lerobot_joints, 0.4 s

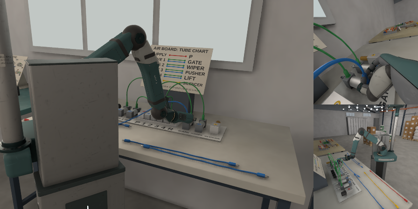R joints 88 48 116 -50 70, 116 -627 57, 59 -63 -51, -73 -68 0, 2, tips 21 35 106, 18 58 108, 6 45 63. Torso joints 648. Base. Camera -801 168 502, 80 -52 -29, -54 -84 4
{"j1.pos": 88.2, "j2.pos": 48.0, "j3.pos": 115.6, "j4.pos": -49.6, "j5.pos": 70.3, "grip.pos": 2, "thumb_x.pos": 21.1, "thumb_y.pos": 34.9, "thumb_z.pos": 105.6, "index_x.pos": 18.2, "index_y.pos": 58.1, "index_z.pos": 108.2, "middle_x.pos": 6.4, "middle_y.pos": 45.3, "middle_z.pos": 62.5, "t1.pos": 647.6, "forward.pos": 0.0, "left.pos": 0.0, "turn_left.pos": 0.0}

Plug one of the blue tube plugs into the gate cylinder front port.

{"j1.pos": 88.2, "j2.pos": 46.7, "j3.pos": 116.6, "j4.pos": -49.1, "j5.pos": 70.5, "grip.pos": 0, "thumb_x.pos": 20.7, "thumb_y.pos": 51.0, "thumb_z.pos": 95.9, "index_x.pos": 22.2, "index_y.pos": 41.6, "index_z.pos": 96.6, "middle_x.pos": 6.4, "middle_y.pos": 45.2, "middle_z.pos": 62.7, "t1.pos": 647.8, "forward.pos": 0.0, "left.pos": 0.0, "turn_left.pos": 0.0}
